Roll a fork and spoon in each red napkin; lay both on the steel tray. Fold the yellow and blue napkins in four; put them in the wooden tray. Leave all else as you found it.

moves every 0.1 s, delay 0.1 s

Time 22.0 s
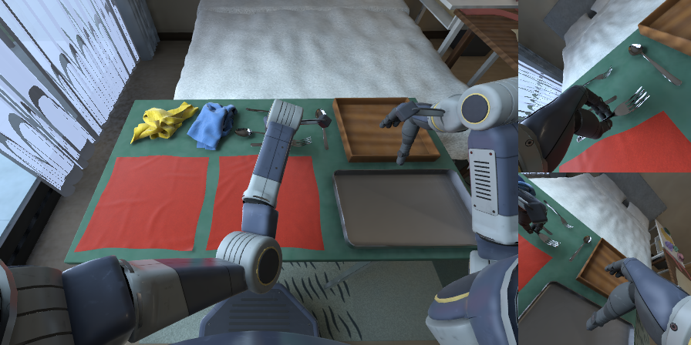C555 R582608347500600500499500600096t515488623i521606624m504606625r487607622l472604602e605610273 L518642375500600500502500400002t515463624i523447625m506446625r490457556l478458551e497610280 E500557

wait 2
Rr500499500
Ri501500500m501500500r500480501l501492504
Ri502500500r501448487l503463506
Ri502500500m502500500r502438457l507439486 Lt500487496i499506498
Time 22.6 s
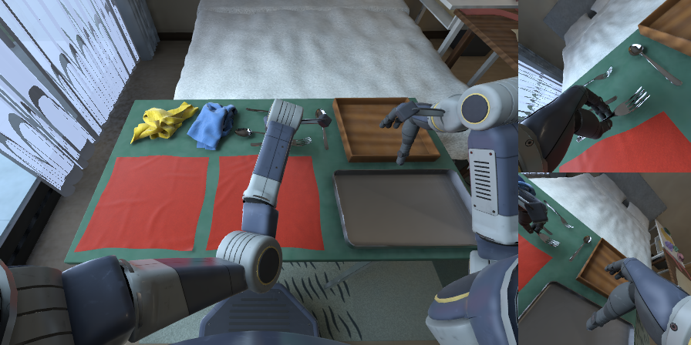C555 R582608347500600500499500600096t515488623i522605624m505606625r488581621l473591608e605610273 L518642375500600500502500400002t515463624i523447625m506446625r490457556l478458551e497610280 E500557

Rr502459447l506447460
Rl504474456
Rr501499488l500497474
Rr500500498l500500492
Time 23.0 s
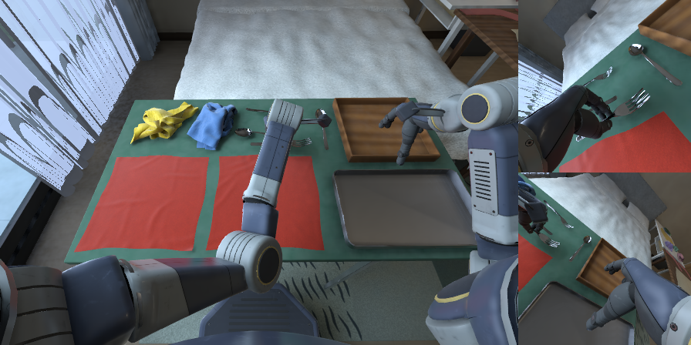C555 R582608346500600500499500600096t515488623i523606624m506606625r490540569l478538565e605610273 L518642375500600500502500400002t514463624i523447625m506446625r490457556l478458551e497610280 E500557

Rt500504501i500493501m500496500r500500497l501501495 L499502502
R499501503t500512501i500485501m500488500 L495500499
R498501504i501486501m500488500 L490498496
R497501506500501500500t500513500i501489500m500488500r500500499l500500499 L483496492
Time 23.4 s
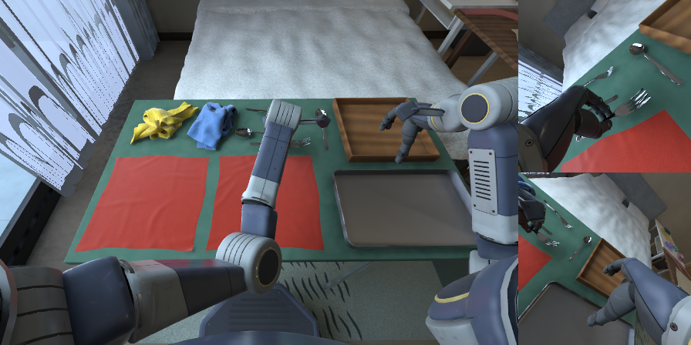C555 R582609347500600500499500600081t515498624i523592626m506596625r490540567l479539560e605610273 L515641373500600500502500400002t514463624i523447625m506446625r490457556l478458551e496611279 E500557

R496501508t500512500i500489500m500488500 L478494489
R495501509500501500500t500513500i500489500m500488500 L473492486
R494502510t500513500i500489500m500488500 L469491485
R490503514500502500500t500511500i500488500m500488500 L467493484e492514478
